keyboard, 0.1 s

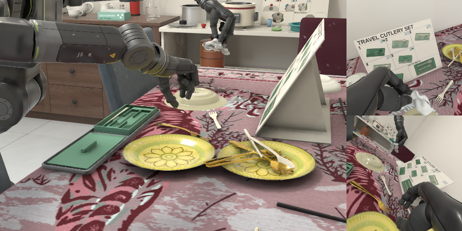R 13 310 1048, 22 94 26, 60 -34 72, 25, tips 15 27 124, 24 67 125, 6 67 125, -10 40 66, -22 39 60. L 144 243 1451, -14 90 -40, -94 0 33, 0, tips 16 -38 126, 25 -50 126, 7 -48 126, -10 -43 56, -22 -42 51. Base. Camera 1197, 0 32 95, 100 1 0

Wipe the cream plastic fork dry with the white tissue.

L> a1 f5 s10 i1 q1
